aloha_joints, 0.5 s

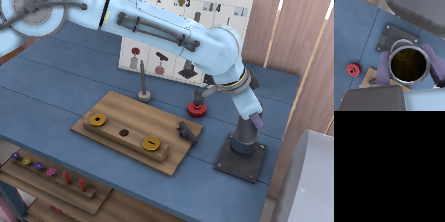R joints 3 63 -28 56 25 43 -26, 808 -203 982, 47 -16 -87, -32 -95 0, 48. Torso joints 584. Camera 385 -581 1483, 34 63 -69, 87 -48 -1
[0.055, 1.104, -0.496, 0.979, 0.431, 0.755, -0.462, 0.66, 0.584]

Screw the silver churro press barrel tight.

[-0.040, 1.310, -0.901, 0.656, 0.291, 1.110, 0.256, 0.53, 0.584]
